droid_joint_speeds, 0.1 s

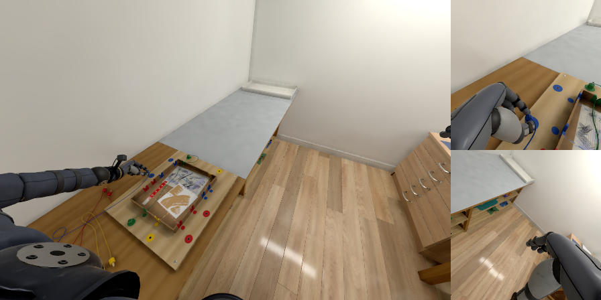R joints -1 128 26 112 113 -64 37, 460 -309 1279, 0 0 -100, 100 0 0, 96, tips 15 -12 123, 21 106 124, 4 106 125, -13 107 122, -28 104 102. L joints 26 89 -68 83 55 2 92, 483 592 857, 44 -43 -79, -70 -72 1, 3, tips 15 -34 124, 16 -60 125, 7 -45 62, -10 -43 56, -22 -42 51. Torso joints 724. Base. Head 20 40. Camera 130 29 1445, 72 26 -64, 34 -94 0

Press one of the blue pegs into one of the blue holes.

[0.00, 0.00, 0.00, 0.00, 0.00, 0.00, 0.00, 0.00, 0.000, 0.000, 0.000, 0.000, 0.000, 0.000, 0.000, 0.000, 0.000, 0.000, 0.000, 0.000, 0.000, 0.000, 0.000, 0.48, -0.07, -0.47, -0.05, 0.07, -0.03, -0.07, 1.00, 0.000, 0.000, 0.000, 0.000, 0.000, 0.000, 0.000, 0.000, 0.000, 0.000, 0.000, 0.000, 0.000, 0.000, 0.000, 0.000, 0.000, 0.000, 0.00, 0.00, 0.00]
